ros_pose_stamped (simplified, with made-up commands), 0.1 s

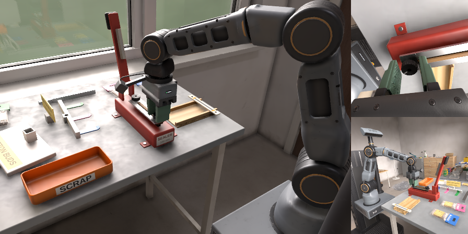R 438 196 85, -1 0 -100, 100 -3 -1, 35. Camera -149 563 504, 69 -50 -53, -56 -83 5
pose: {position: {x: 0.4379, y: 0.1961, z: 0.0854}, orientation: {x: -0.716, y: -0.698, z: 0.002, w: 0.003}}
gripper: {position: 0.0347}

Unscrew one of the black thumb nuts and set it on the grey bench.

pose: {position: {x: 0.4380, y: 0.1959, z: 0.0855}, orientation: {x: -0.860, y: -0.510, z: 0.004, w: 0.002}}
